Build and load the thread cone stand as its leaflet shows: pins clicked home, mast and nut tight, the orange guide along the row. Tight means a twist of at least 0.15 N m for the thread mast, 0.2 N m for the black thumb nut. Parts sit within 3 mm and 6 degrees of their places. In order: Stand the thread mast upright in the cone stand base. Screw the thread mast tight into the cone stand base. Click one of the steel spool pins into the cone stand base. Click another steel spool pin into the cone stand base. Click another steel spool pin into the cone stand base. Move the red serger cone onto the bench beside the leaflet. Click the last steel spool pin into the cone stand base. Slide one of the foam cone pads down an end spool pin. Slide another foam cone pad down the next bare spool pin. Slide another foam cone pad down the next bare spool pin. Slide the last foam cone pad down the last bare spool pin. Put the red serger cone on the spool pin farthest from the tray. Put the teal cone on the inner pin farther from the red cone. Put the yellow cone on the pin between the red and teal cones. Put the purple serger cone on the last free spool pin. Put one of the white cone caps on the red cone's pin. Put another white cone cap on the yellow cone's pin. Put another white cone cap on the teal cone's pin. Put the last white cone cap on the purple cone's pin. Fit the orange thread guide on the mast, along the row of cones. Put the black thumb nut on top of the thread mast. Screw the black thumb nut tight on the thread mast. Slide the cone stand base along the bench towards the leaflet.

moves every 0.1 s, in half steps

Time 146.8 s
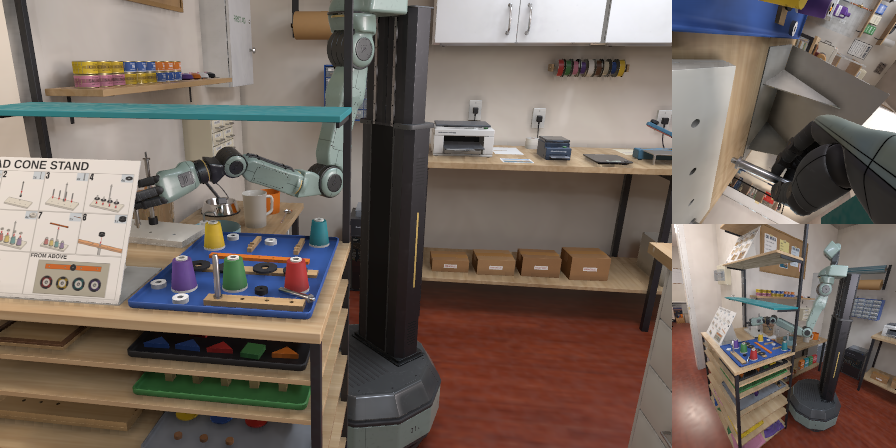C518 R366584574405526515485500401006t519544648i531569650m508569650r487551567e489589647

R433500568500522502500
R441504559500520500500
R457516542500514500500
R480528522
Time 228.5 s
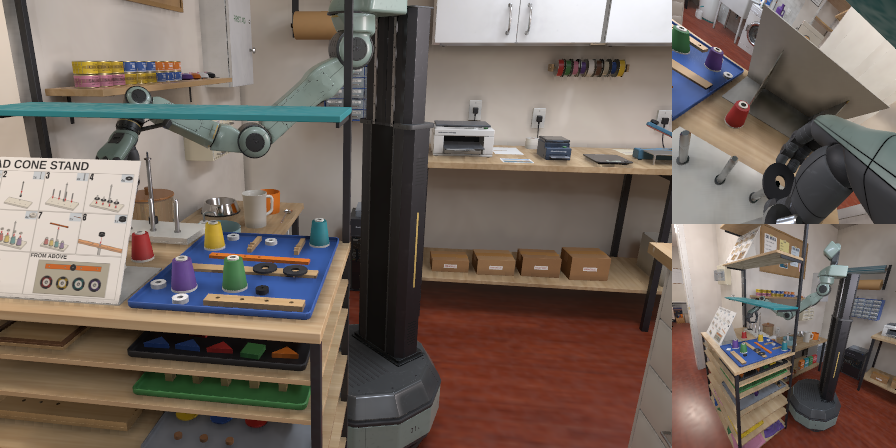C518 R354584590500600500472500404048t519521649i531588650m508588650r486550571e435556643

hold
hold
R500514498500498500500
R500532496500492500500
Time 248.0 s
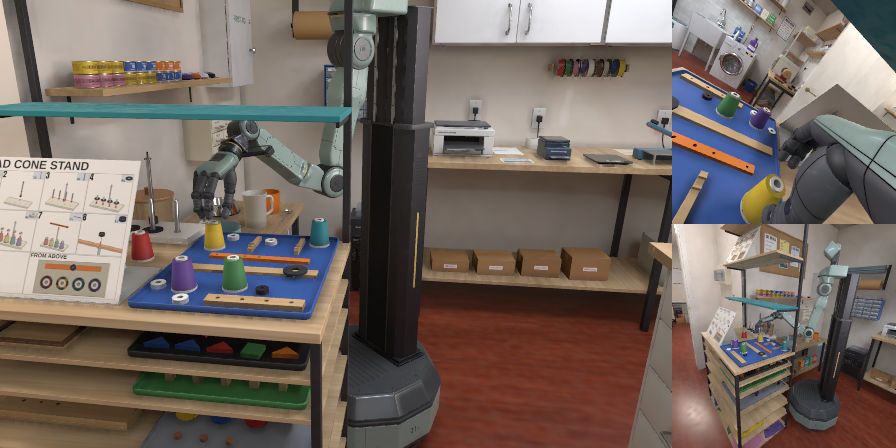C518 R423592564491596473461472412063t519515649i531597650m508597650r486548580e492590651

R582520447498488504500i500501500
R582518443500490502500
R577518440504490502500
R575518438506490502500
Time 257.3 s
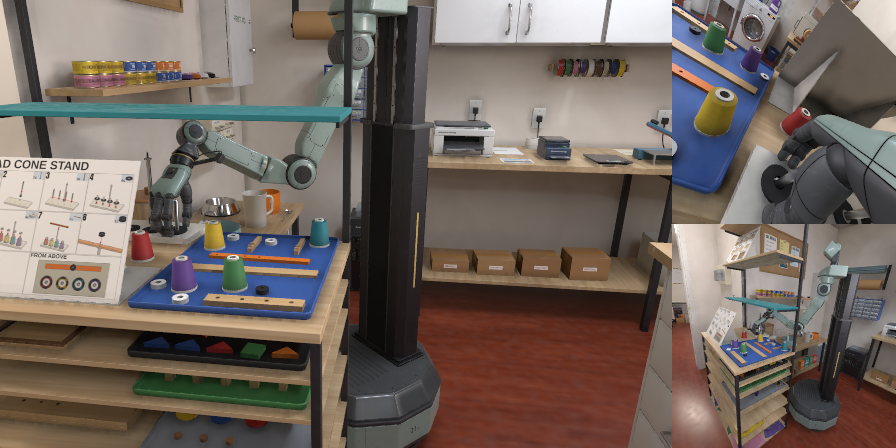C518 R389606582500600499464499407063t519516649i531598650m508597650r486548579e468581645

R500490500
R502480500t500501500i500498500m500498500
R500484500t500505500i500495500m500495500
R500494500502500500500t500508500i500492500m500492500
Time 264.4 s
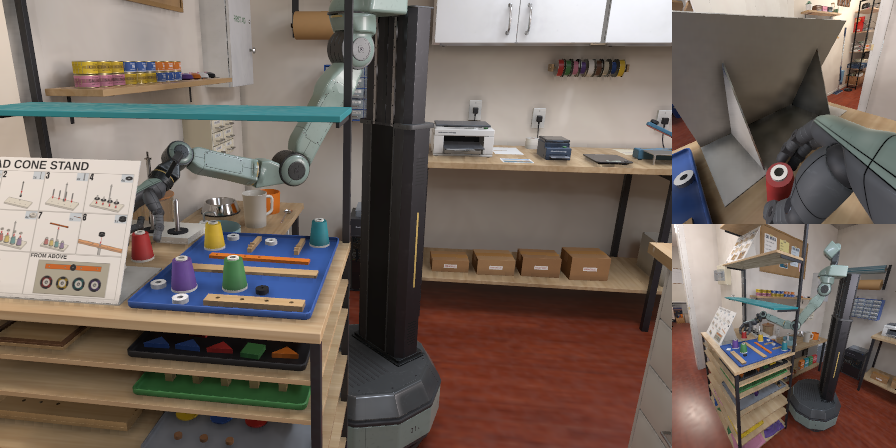C518 R377602548526577441408500460054t519520649i531592650m508593649r486548580e463577638

Rt500503500i500498500m500499500
Rt500507500i500495500m500496500
Rt500506500i500495500
Rt500504500i500495500m500496500
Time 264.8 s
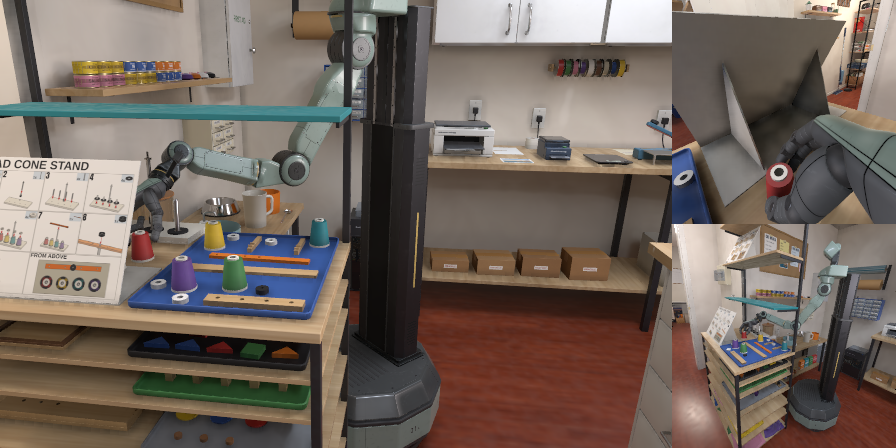C518 R377602548526577442408500460044t519526649i531588650m508589649r486548580e463577638

Rt500503500i500495500m500496500
Rt500503500i500495500m500496500
Rt500503500i500495500m500496500
Rt500504500i500494500m500496500
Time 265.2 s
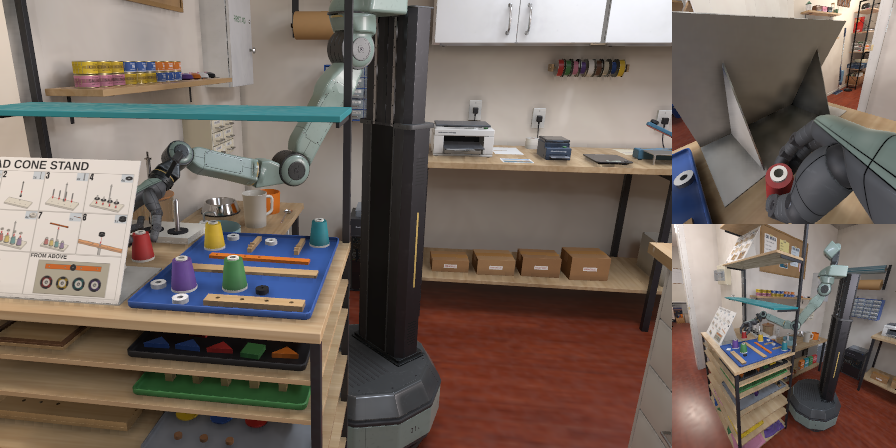C518 R377602547526577442408500460037t519528649i531582650m508585650r486548580e463577638

Rt500501500i500499500m500501500
Rt500505499i500498499m500499500r500500498
Rt501508498i499497499m500498499r500500496
hold
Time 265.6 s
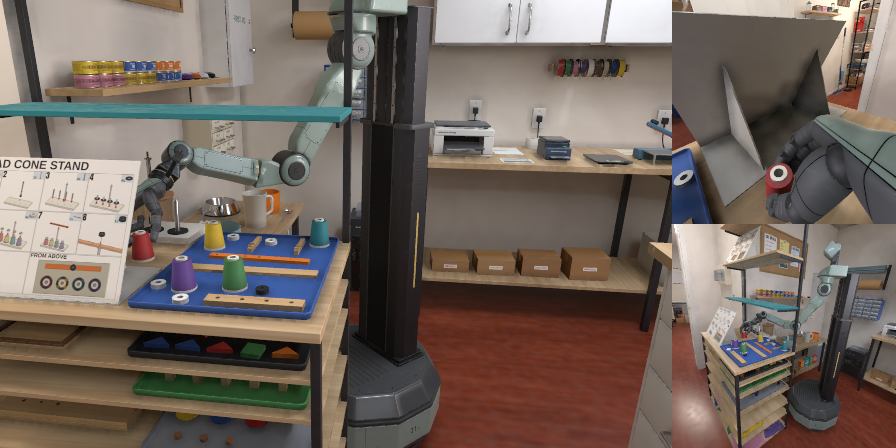C518 R377602548526577442408500460036t520529648i531582650m508585650r486548577e463577638

Rt501508499i499495499m500496499r500500496
Rr500500497
Rr500500497
R500496500r500501497
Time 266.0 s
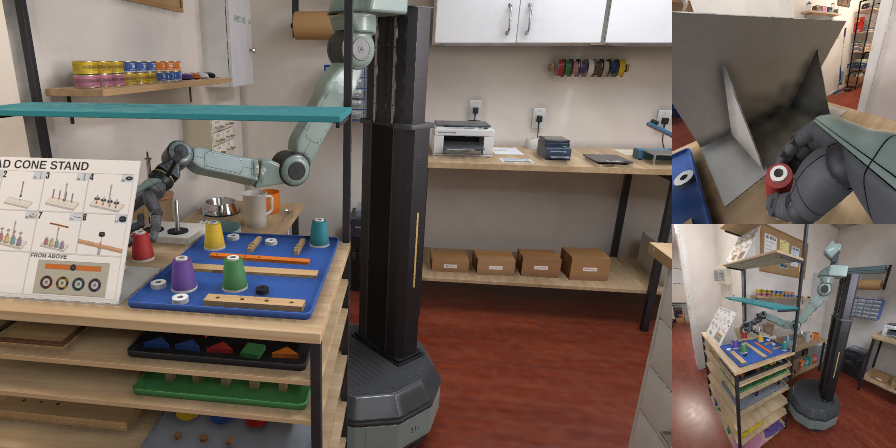C518 R377602548526577442408500460035t520529649i531582650m508585650r486549573e463577638

R502482504
R507464511498500502500r500501497
R521450530495500508500
R536440547493498513500r500501497
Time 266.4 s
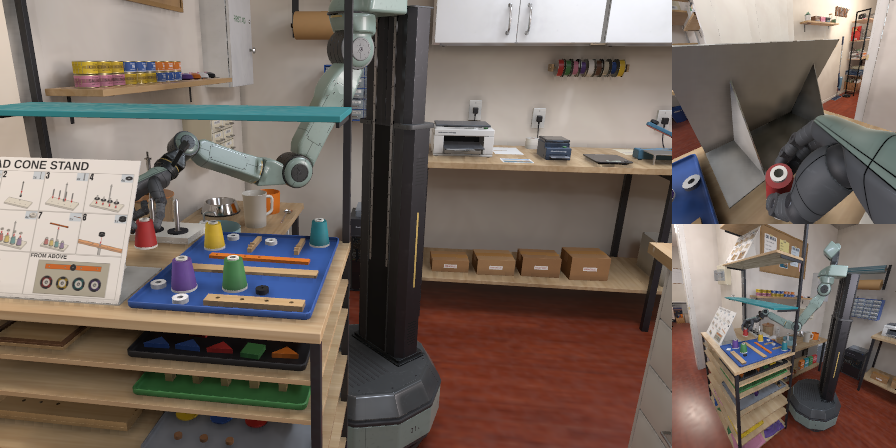C518 R380593552522577440408495460035t520529649i531582650m508585650r486550569e465579640

R545436559493498515500
R545432563491498515500
R543432563491498515500r500501499
R533432564493498515500
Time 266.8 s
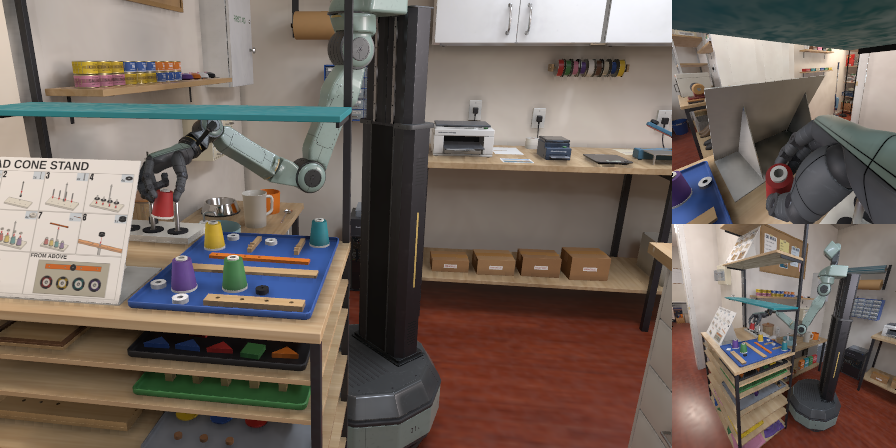C518 R389580564514575436410483461035t520529649i531582650m508585650r486551568e475585648

R505432562495500510500
R473436558498504506500
R437452543502506500500
R412466527506508496500
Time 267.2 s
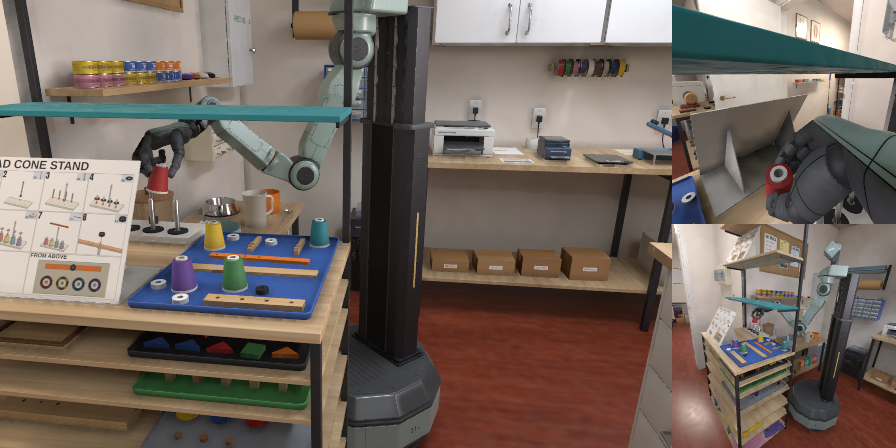C518 R381565577507575434409478464035t520529649i531582650m508585650r486551567e470583650

R401478520507510493500
R401484520505514494500
R404488528504516494500
R407494538502518494500
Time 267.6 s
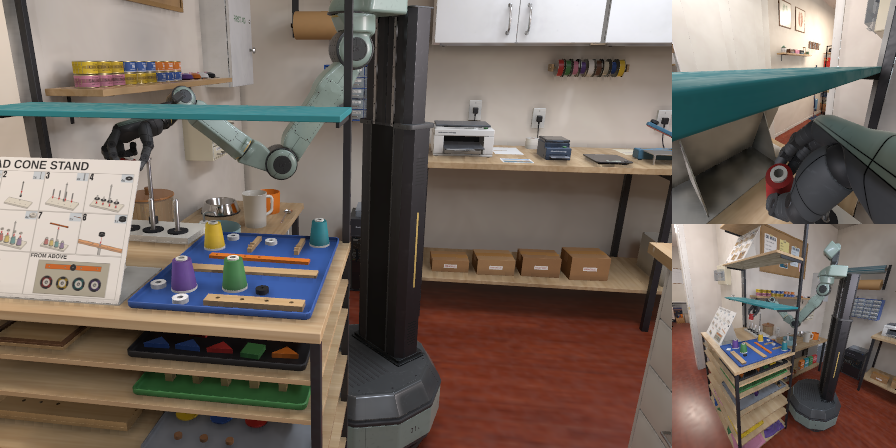C518 R359562583506577437405485473035t520529649i531582650m508585650r486551567e454574649

R412504549498522494500
R416514553495524492500
R421526545499516486500
R430536530505506482500
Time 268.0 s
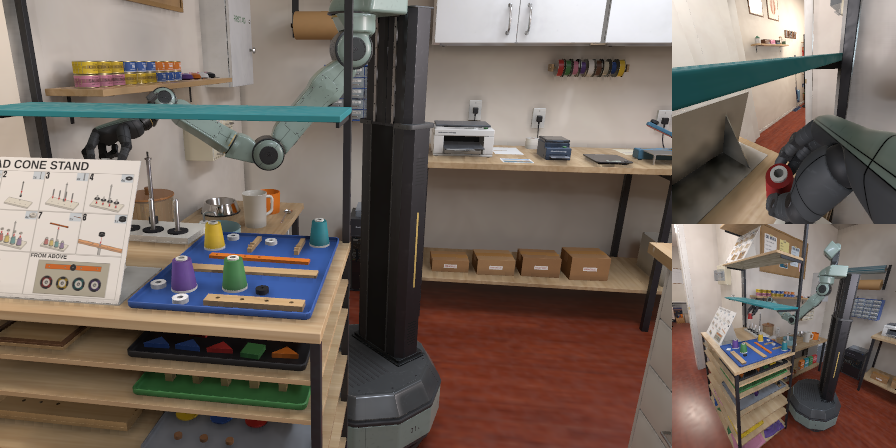C518 R341566593505576435401494485035t520529649i531582650m508585650r486551567e444568651

R453538514505502486500
R476534504503500492500
R492520501
hold
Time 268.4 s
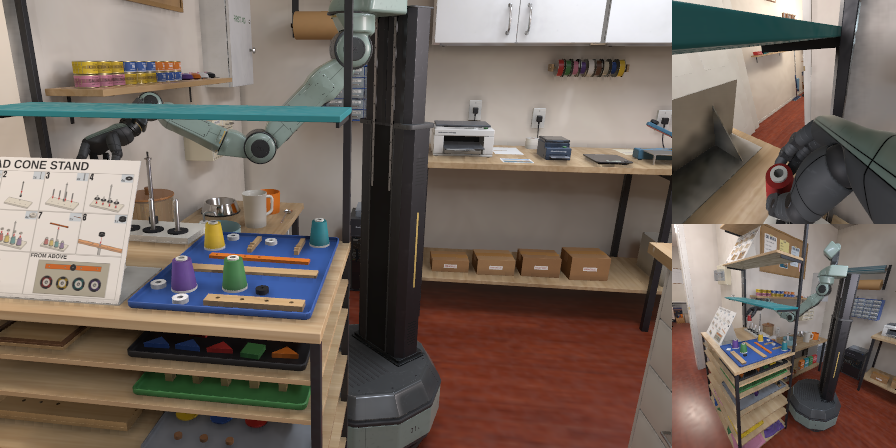C518 R336572594510576436401500484035t520529649i531582650m508585650r486551567e438562652

hold
R500502500
hold
hold
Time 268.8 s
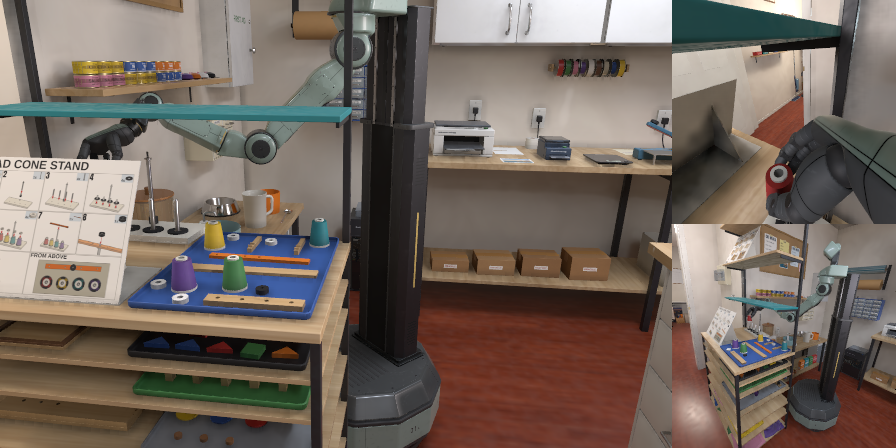C518 R336572594510577437401500485035t520529649i531582650m508585650r486551567e439563652

R502504504500500504500
R502514506498500506500
R500536504
R498556500
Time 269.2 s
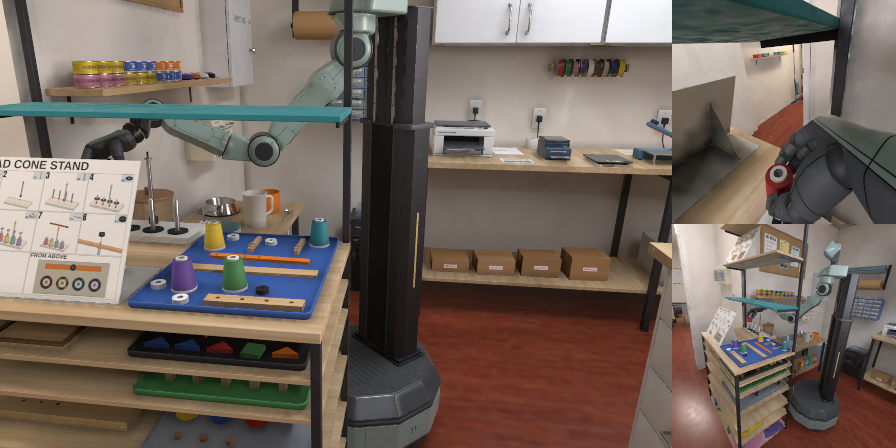C518 R336578595508577436401497485035t520529649i531582650m508585650r486551567e441565653

R500568498
R500566498
R502556498
R502544498
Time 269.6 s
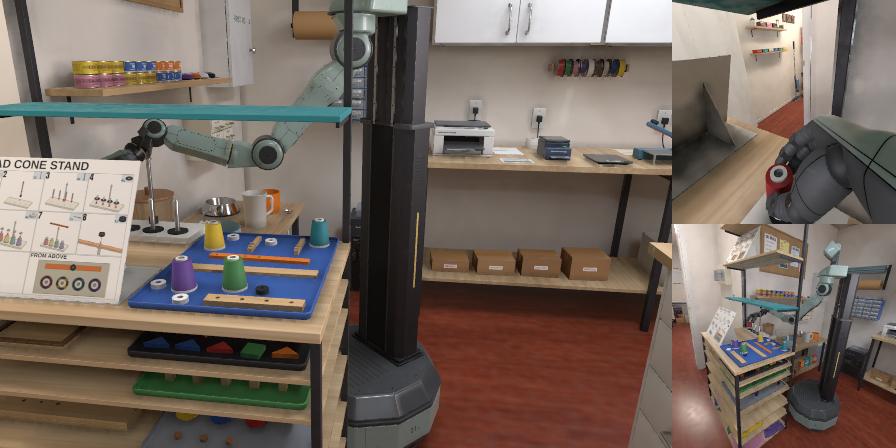C518 R336590594508576436401497484035t520529649i530582650m508584650r486551567e444567653

R500532498
R500522500t500506499i500496500m500498500
R500512500t500502500i500499500m500499500
R500504500t500499500i500501500m500501500
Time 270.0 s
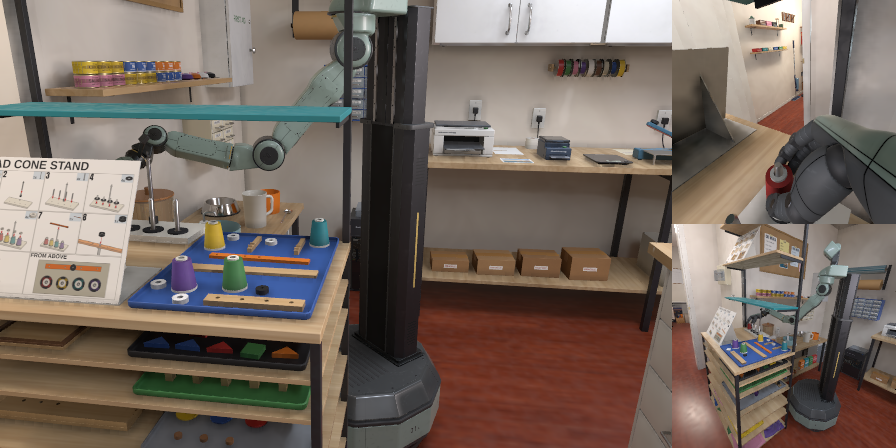C518 R336596594508576436401497485036t520529649i531582651m508585650r486551567e445568653

hold
Rt500499500i500501500m500501500
Rt500499500i500501500m500501500
Rt500497500i500503500m500503500
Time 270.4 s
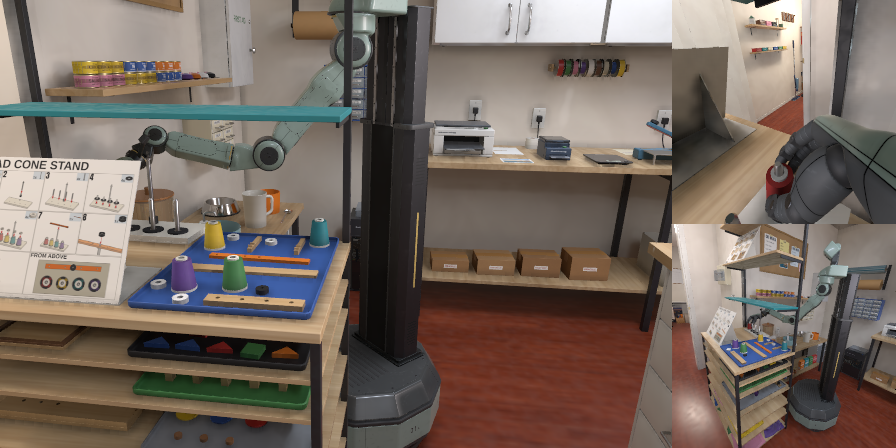C518 R336596594508576436401497485040t520527649i531584651m508586650r486551567e445568653

Rt500493500i500508500m500506500r500499504
Rm500506500r500499506
Rm500503500r500499506
Rr500499507
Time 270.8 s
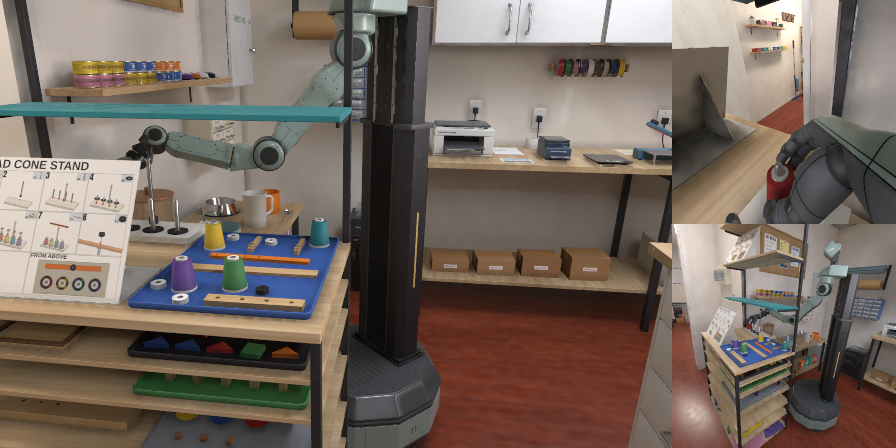C518 R336596594508576436401497485053t520521649i531592651m508592650r486550574e445568653

Rr500499506
Rr500499505
hold
hold
R500478500
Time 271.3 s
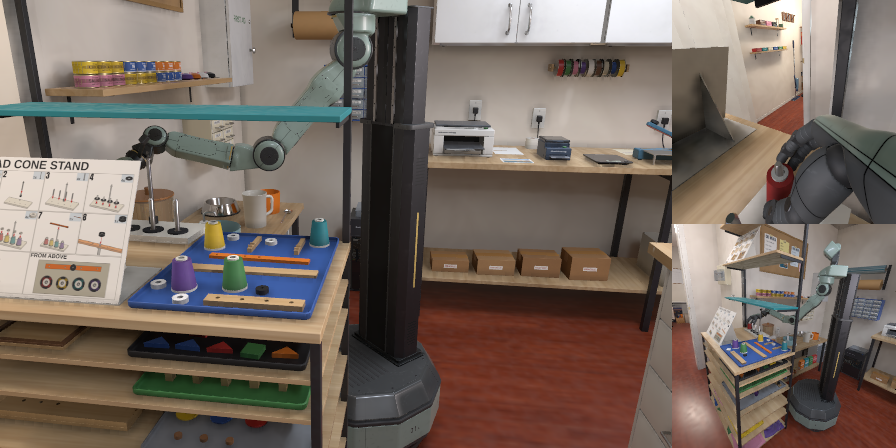C518 R336596594508576436401497485053t520520649i531592651m508592650r487549580e445568653

R502456502500500502500t500499500i500501500m500501500
R515444513500496504500t500498500i500502500m500502500
R530446530500492504500
R552468550499486508500
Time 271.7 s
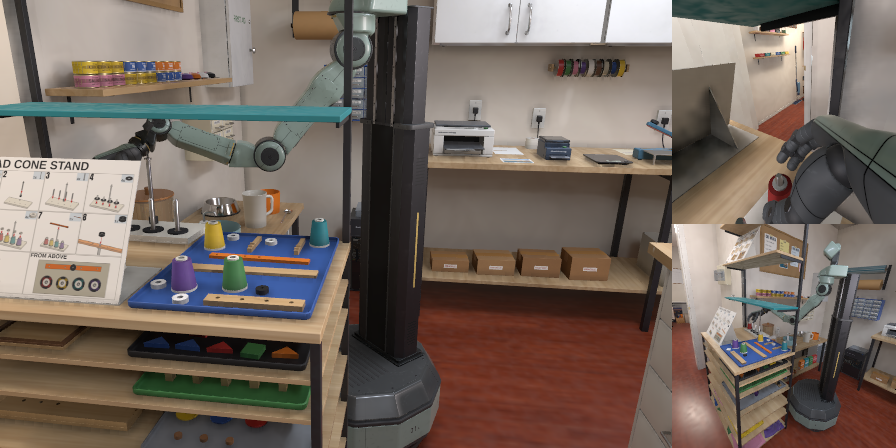C518 R339585598507577436402494482056t519519649i531593651m508594650r487549580e446569655

R570492567499480510500
R578502572499476512500
R580504570499474512500
R585504561499474512500
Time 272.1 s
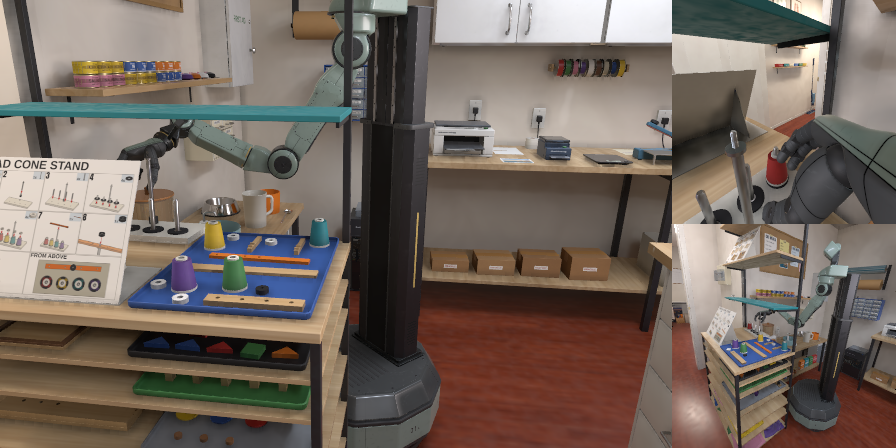C518 R356584613509578438407485467057t519518649i531594651m508594650r486549580e457578663

R592502549499472512500
R599502530499468512500
R603502512501466512500
R604500492503466512500
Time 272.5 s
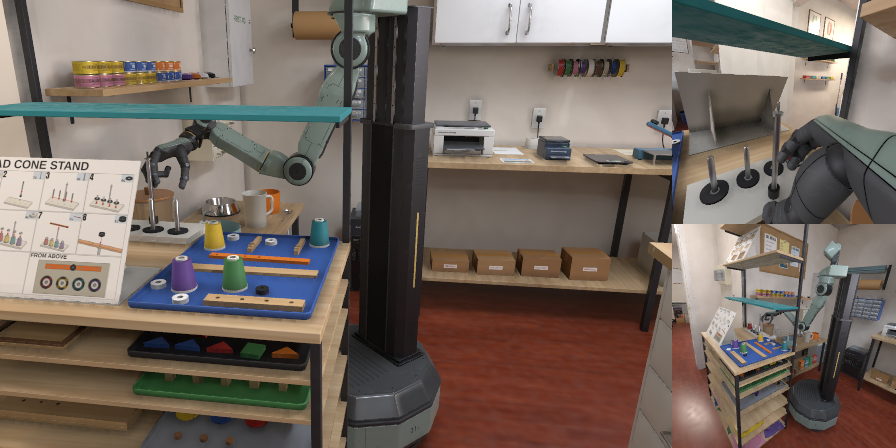C518 R377584620514579440418475448057t519518649i531594651m508594650r487549580e470584667

R602500476503468512500
R599500464503468512500
R599500456505470512500
R596502450507472511500
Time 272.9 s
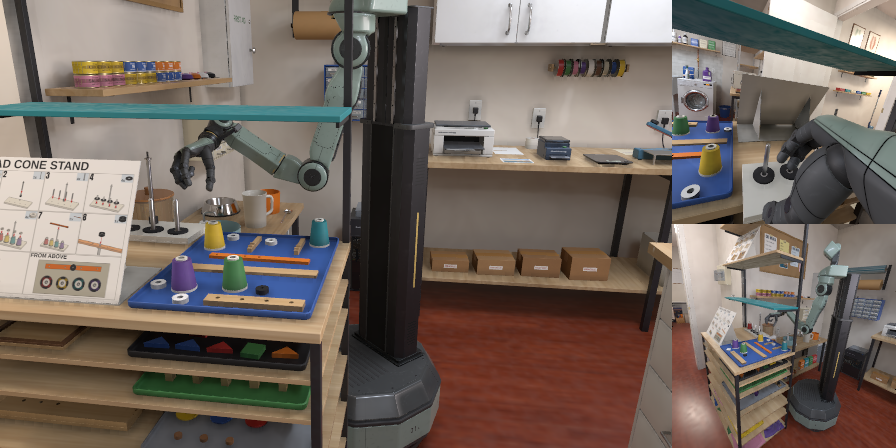C518 R400584613518583447435469431057t519518649i531594651m508594650r486549580e482588665

R596504446509472511500
R594508442511476513500
R591510438513478513500
R589512435515480515500
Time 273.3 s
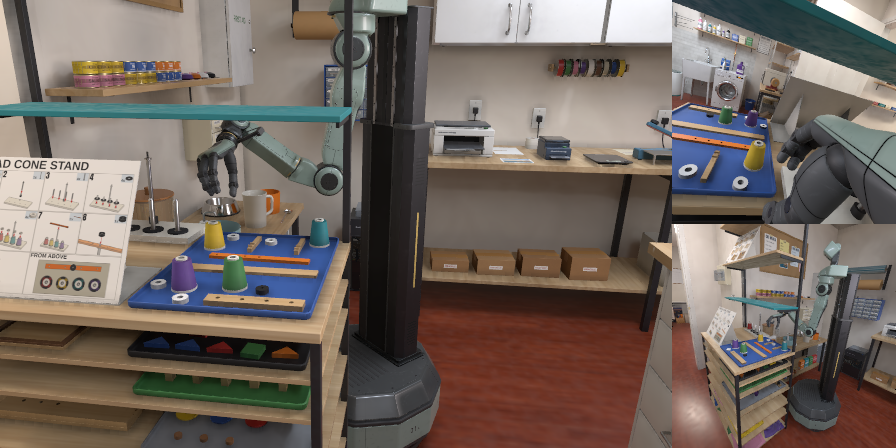C518 R418586603517588457450470419057t519518649i531594651m508594650r486549580e493591661

R587516435517484517500
R581516437517486515500
R577514440515486513500
R578512446515486513500
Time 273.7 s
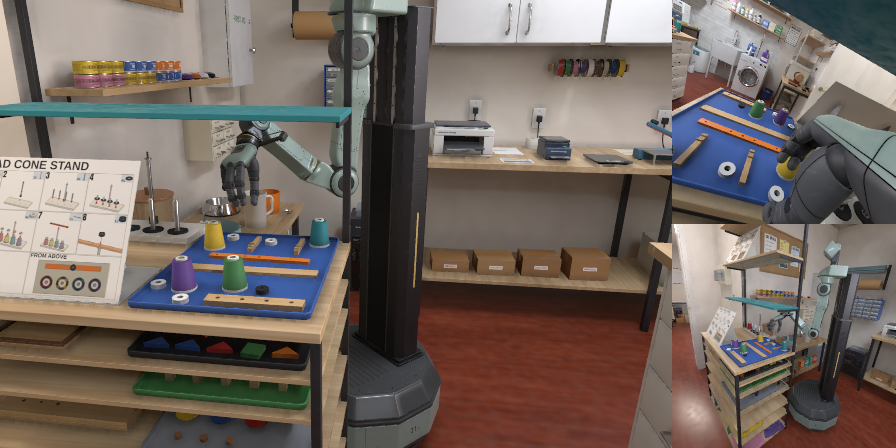C518 R439589588510596473465478409057t519518649i531594651m508594650r486549580e503592661

R580512449515486511500
R582510451513484509500
R587504455513482507500
R591502459512482505500
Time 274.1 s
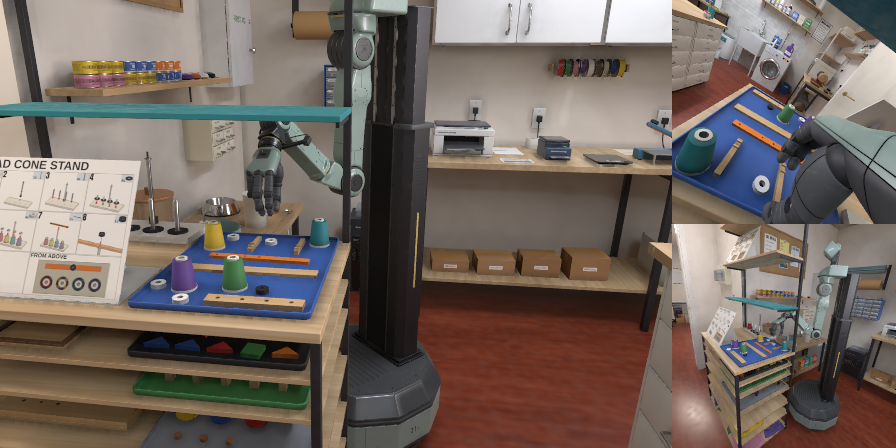C518 R457592577504599485478487403057t519518649i531594651m508594650r486549580e507592661

R595502462512482503500
R600500468512480501500
R598498470512480501500
R586502473512482499500
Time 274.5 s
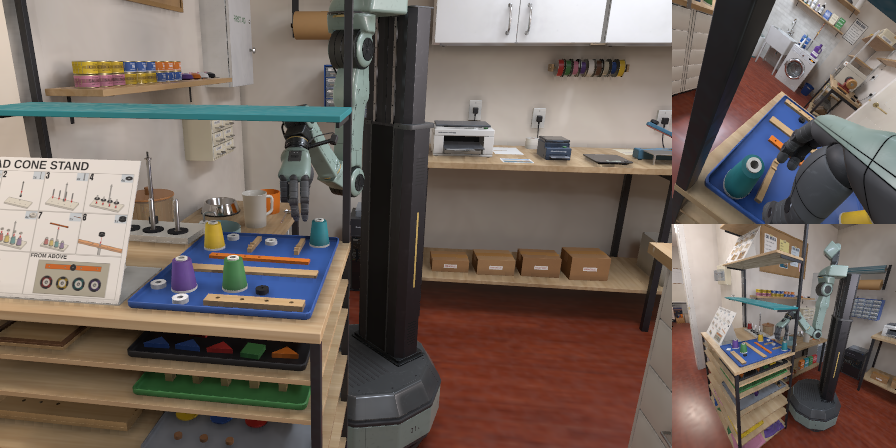C518 R478592570503600496492497400057t519518649i531594651m508594650r486549580e507592659

R555516484508488497500
R525524492504494498500
R508516497
hold
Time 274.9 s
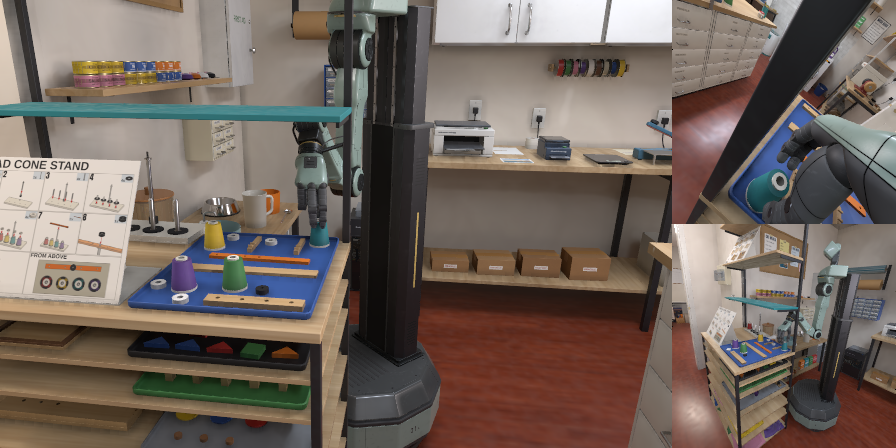C518 R486595568503600501498501400057t520518649i531594651m508594650r486549580e507592659

hold
R500518500
R500534500498500500500
R500538500
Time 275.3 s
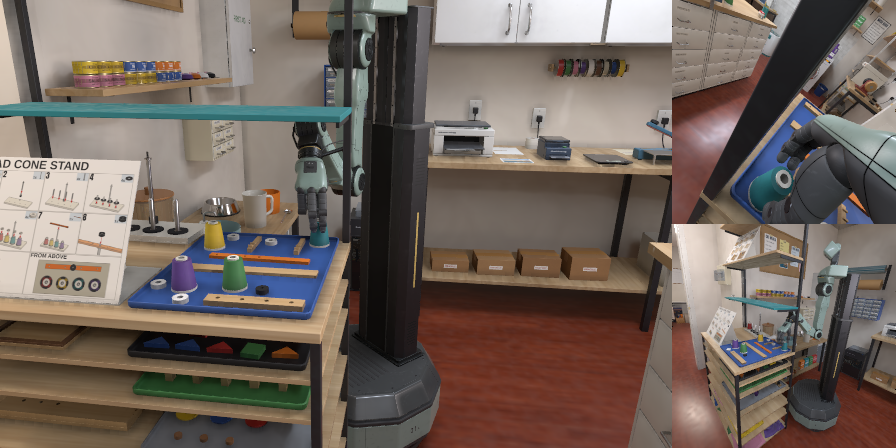C518 R486599568503600500498500400057t519518649i531594651m508594650r486549580e509592662

R502534500
R502520500
R500506500
hold
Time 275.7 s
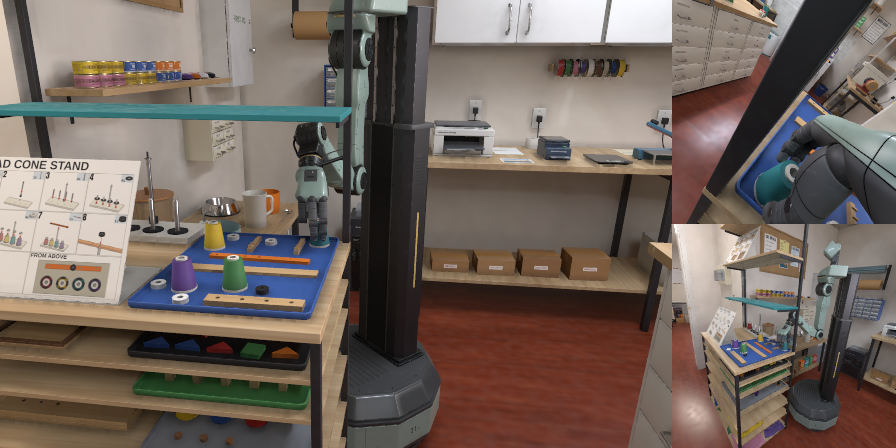C518 R486604568503600500498500400057t520518649i531594651m508594650r487549580e510592665

Rt500503500i500497500m500498500
Rt500506500i500494500m500495500
Ri500494500m500495500
Rt500505500i500493500m500495500
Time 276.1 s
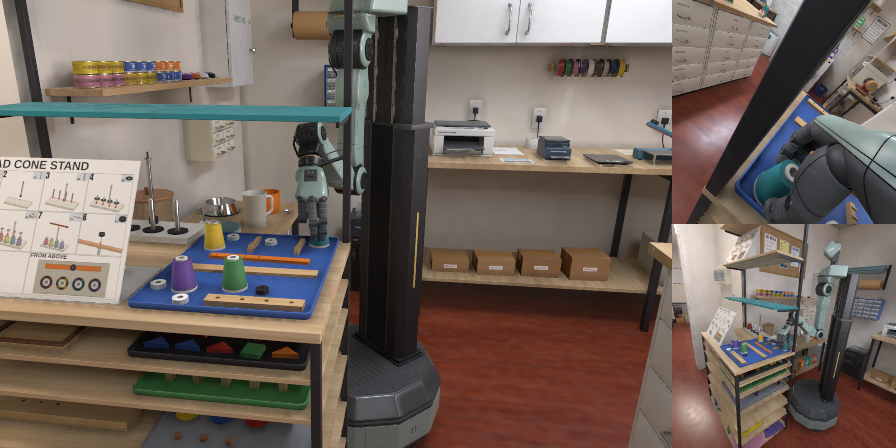C518 R486604568503600500498500400046t520524649i531588651m508589650r486549580e510592665

Rt500504500i500493500m500495500
Rt500504500i500493500m500495500
Rt500500499i500498500m500495500
Ri500498499m500495500
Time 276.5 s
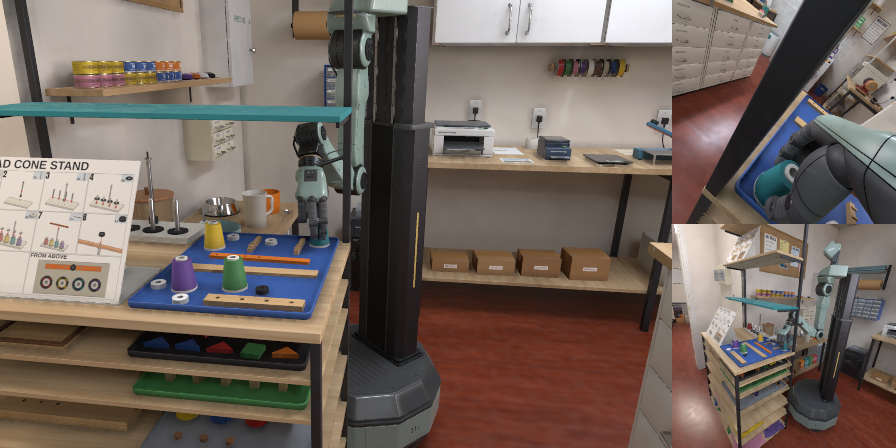C518 R486604568503600500498500400040t519525649i531583651m508584650r486549580e510592665

Rm500495500
Rt500505499i500495499m500500499
Rt501510499i499494499m500499499r500500497
Rt500509499i499495499m500500499
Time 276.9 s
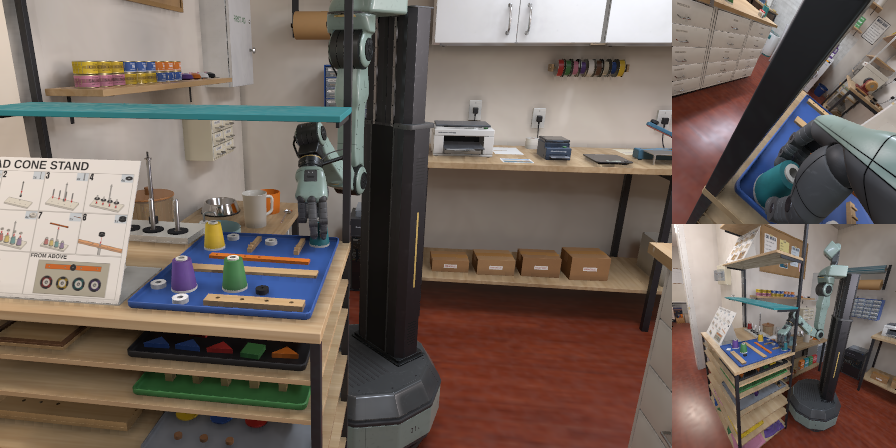C518 R486604568503600500498500400039t519524648i531581650m508582650r487549579e510592665

Rm500499499r500500496
Rt501507499m500498499r500500497
Rr500500497
Rr500500497
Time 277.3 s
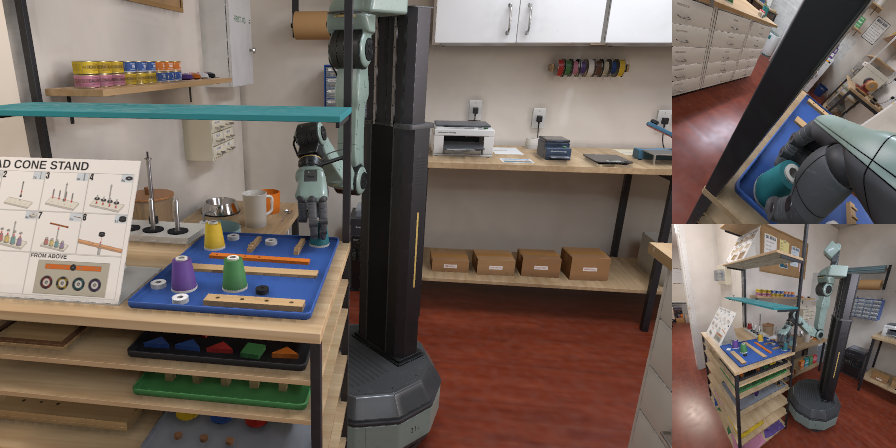C518 R486604568503600500498500400038t519525648i531582650m508583649r487549574e510592665

hold
R500496500r500501498
R500482500
R496466502
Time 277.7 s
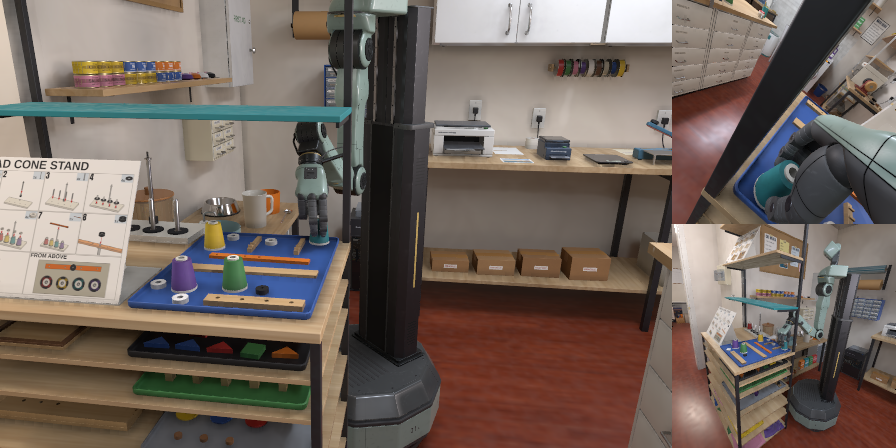C518 R486601568503600500498500400038t519525648i531582650m508583649r487550572e510592664

R478464506500502500500
R455470510500504500500
R431478516502506500500
R411484521502508502500r500501499
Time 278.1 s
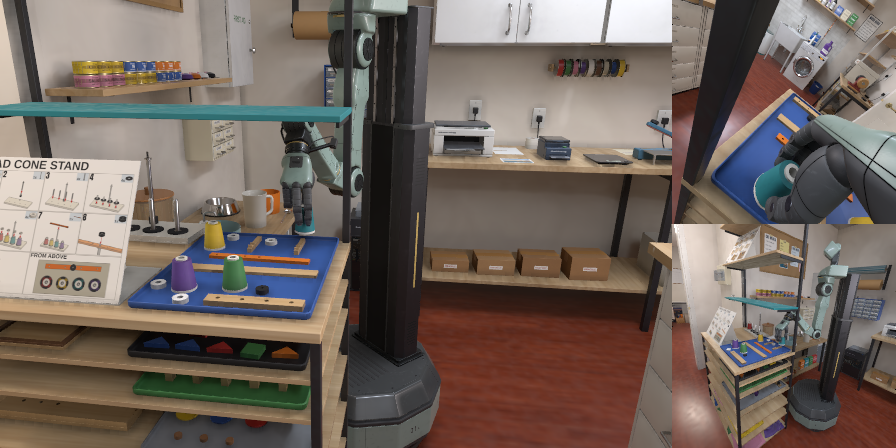C518 R474595571503600500494500400038t519525648i531582650m508582649r487550571e506592658

R403484522502508502500
R403484522502508502500t501508499r500501498
R403482522500510502500t501509499i499494499m500497500
R403478520498512502500r500501498
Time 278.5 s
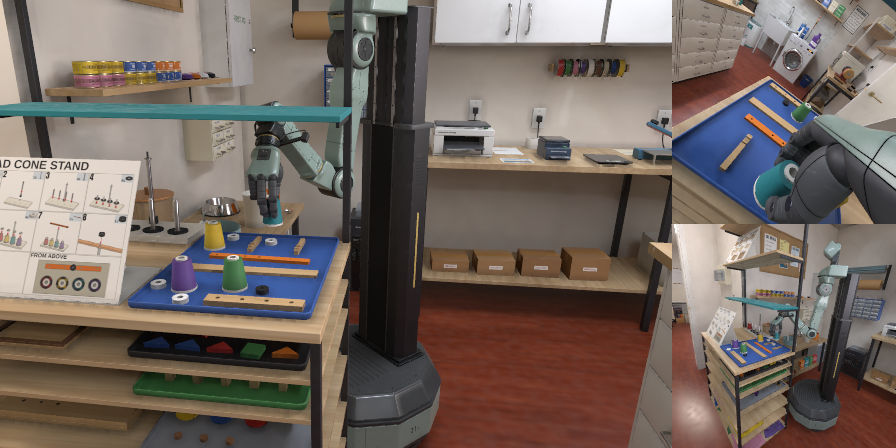C518 R453591576503600499487499401038t519525648i531582650m508582650r486551569e498591652

R405474518498512502500
R407470516498512502500r500500498
R407466516496514502500
R407464516494514502500
